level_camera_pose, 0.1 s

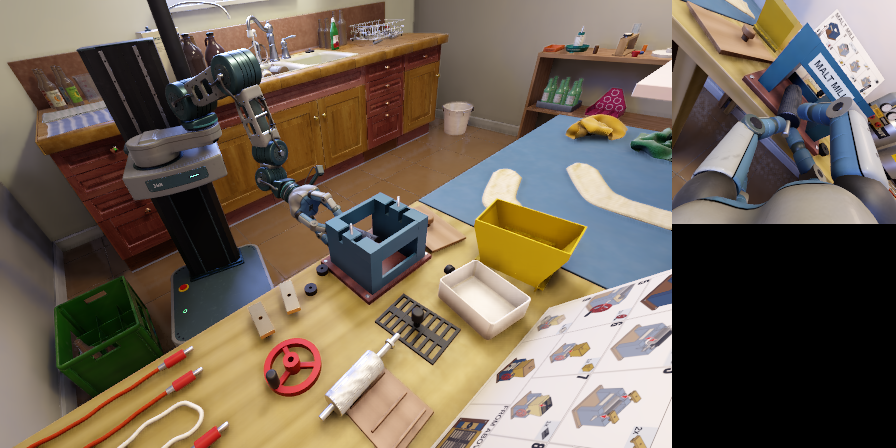R -45 492 649, 72 26 -65, -67 0 -74, 5, tips 0 -9 159, 37 0 157, 0 15 163, -94 0 157. Base. Camera 524, -6 60 80, 100 10 0
R489623412572526435433500426005t500500500i500500500m500500500r500500500 B500500500

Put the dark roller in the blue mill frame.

R488623412571526435433500426000t500505497m500491496
